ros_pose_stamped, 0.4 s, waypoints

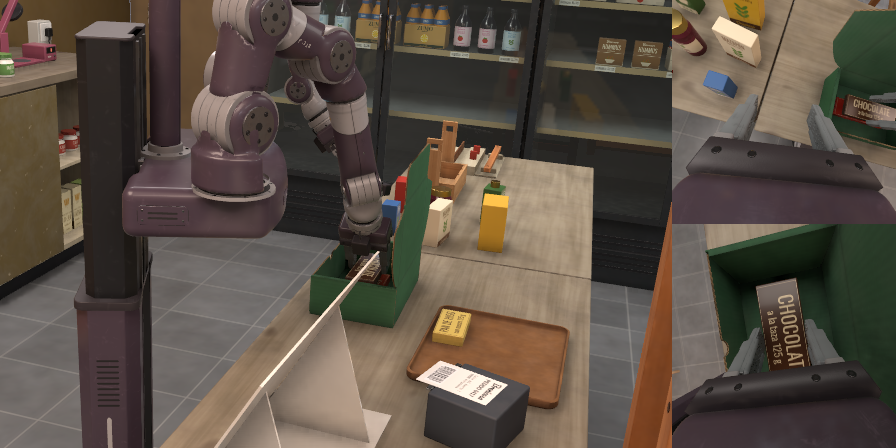R 334 108 893, 20 48 -86, 93 -38 0, 57. L 341 366 1018, 62 -16 -77, -26 -96 0, 70. Base. Camera 65 -1439 1510, 12 94 -32, 99 -11 6
right_pose: {position: {x: 0.3336, y: 0.1084, z: 0.8930}, orientation: {x: -0.800, y: -0.536, z: -0.223, w: 0.150}}
right_gripper: {position: 0.0571}
left_pose: {position: {x: 0.3412, y: 0.3663, z: 1.0177}, orientation: {x: 0.931, y: -0.125, z: 0.339, w: 0.043}}
left_gripper: {position: 0.0702}
base: {forward: 0.0000, left: 0.0000, turn_left: 0.000}

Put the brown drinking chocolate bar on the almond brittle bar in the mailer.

right_pose: {position: {x: 0.3343, y: 0.1066, z: 0.8651}, orientation: {x: -0.800, y: -0.536, z: -0.224, w: 0.149}}
right_gripper: {position: 0.0364}
left_pose: {position: {x: 0.3411, y: 0.3661, z: 1.0177}, orientation: {x: 0.931, y: -0.125, z: 0.339, w: 0.043}}
